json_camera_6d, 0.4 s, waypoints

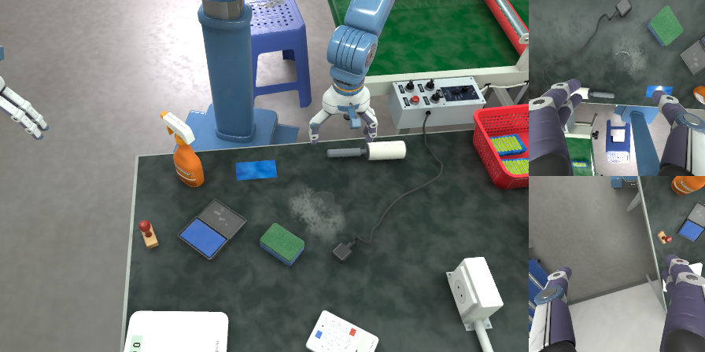R -508 -104 886, 0 57 82, 98 17 -12, 126, tips 0 -75 146, 12 74 147, -12 74 147. L 169 -89 992, 6 58 81, -99 10 0, 101, tips 0 60 146, 12 -58 147, -12 -58 147. Camera 1776, 0 -58 -82
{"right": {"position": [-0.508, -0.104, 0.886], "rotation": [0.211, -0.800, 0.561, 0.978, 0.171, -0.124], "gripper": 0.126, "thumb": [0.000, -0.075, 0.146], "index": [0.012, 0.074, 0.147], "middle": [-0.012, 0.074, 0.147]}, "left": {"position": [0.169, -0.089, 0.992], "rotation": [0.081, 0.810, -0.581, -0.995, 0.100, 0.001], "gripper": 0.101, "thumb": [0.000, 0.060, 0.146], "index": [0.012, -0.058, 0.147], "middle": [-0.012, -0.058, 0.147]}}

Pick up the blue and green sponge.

{"right": {"position": [-0.508, -0.104, 0.886], "rotation": [0.211, -0.800, 0.562, 0.978, 0.170, -0.124], "gripper": 0.126, "thumb": [0.000, -0.075, 0.146], "index": [0.012, 0.074, 0.147], "middle": [-0.012, 0.074, 0.147]}, "left": {"position": [0.113, -0.043, 0.943], "rotation": [0.482, 0.641, -0.597, -0.868, 0.442, -0.226], "gripper": 0.105, "thumb": [0.000, 0.061, 0.146], "index": [0.012, -0.060, 0.147], "middle": [-0.012, -0.060, 0.147]}}
